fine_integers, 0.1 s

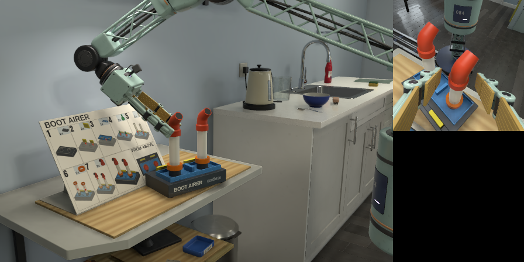R 787 -13 226, -77 3 -64, 4 100 0, 75. Base. Camera 486 1211 518, 17 -96 -24, -99 -17 0
78743,-1292,22583,-495,-22663,-204,7491,0,0,0

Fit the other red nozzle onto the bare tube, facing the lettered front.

80524,-1336,23146,-504,-23019,-199,7496,-5,-6,0
